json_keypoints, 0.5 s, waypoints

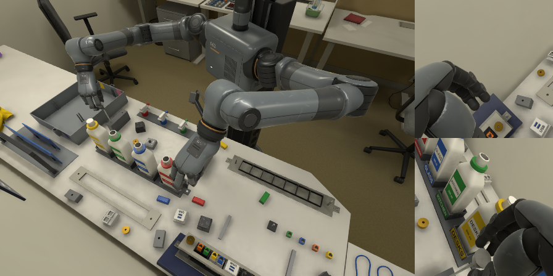R 630 -219 186, -1 0 -100, 50 86 -1, 28, tips 17 24 123, 26 69 125, 6 68 124, -13 40 67. L 548 357 314, -1 0 -100, -98 -19 1, 54, tips 17 -11 124, 27 -82 125, 6 -82 125, -13 -40 67. Base. Camera 668 582 794, -37 -48 -79, -79 62 0
{"right": {"points": [631.5, -218.7, 305.7, 618.2, -240.0, 185.9, 642.5, -198.3, 185.6], "thumb": [16.5, 23.9, 123.4], "index": [25.6, 69.3, 124.6], "middle": [5.6, 68.1, 124.1], "ring": [-13.1, 40.5, 66.7]}, "left": {"points": [549.0, 356.8, 433.6, 511.8, 349.7, 313.8, 584.8, 364.0, 313.4], "thumb": [16.6, -11.2, 123.7], "index": [26.8, -82.3, 125.1], "middle": [5.6, -82.0, 125.1], "ring": [-13.1, -40.2, 66.7]}, "base": [0.0, 0.0, 0.000]}

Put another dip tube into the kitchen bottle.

{"right": {"points": [631.7, -218.8, 303.1, 622.1, -233.8, 183.3, 639.1, -204.6, 183.0], "thumb": [16.5, 31.0, 123.4], "index": [25.1, 59.9, 124.7], "middle": [5.6, 60.6, 124.2], "ring": [-13.1, 40.5, 66.8]}, "left": {"points": [548.9, 357.0, 433.6, 511.6, 349.9, 313.8, 584.8, 364.2, 313.4], "thumb": [16.8, -11.8, 123.7], "index": [26.9, -82.4, 125.1], "ring": [-13.1, -40.2, 66.8]}}
